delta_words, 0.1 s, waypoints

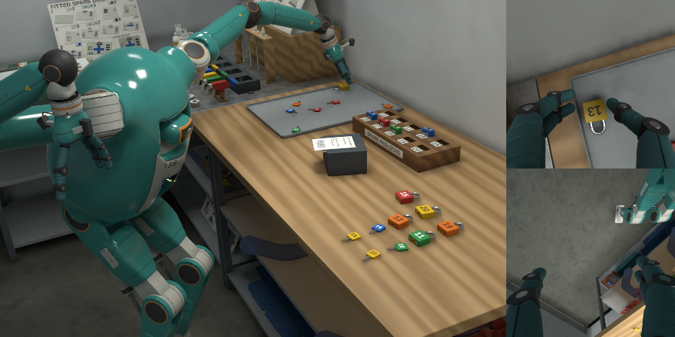R -396 564 1143, 0 100 0, 39 0 92, 126, tips 0 -75 146, 12 74 147, -12 74 147. L 293 769 2254, 40 91 11, 6 10 -99, 45, tips 0 32 145, 12 -30 147, -12 -30 147. Base. Camera 818, -3 45 89, 100 8 0

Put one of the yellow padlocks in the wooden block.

R right 0 L left 2 down 12 near 4 ccw 1 close 9t500493500i500504500m500504500 B500500500
